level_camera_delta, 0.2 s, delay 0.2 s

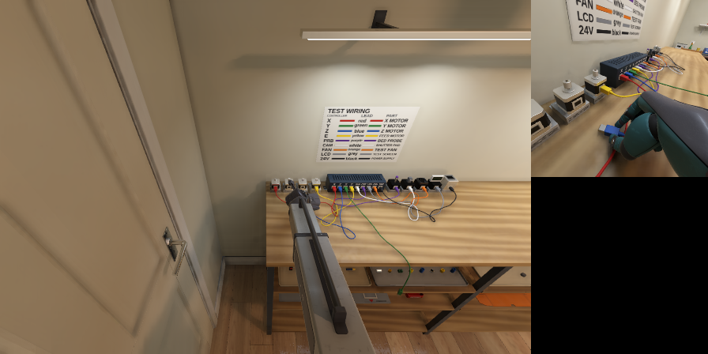R 202 836 815, -13 86 49, 97 0 26, 0, tips 15 36 122, 16 63 122, 7 32 75, -8 28 69, -16 30 59. Base. Camera 1704, 0 64 77, 100 0 0

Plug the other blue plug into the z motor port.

R500481500t501507497i501493499m500500498r500500497l500501499 B500500500
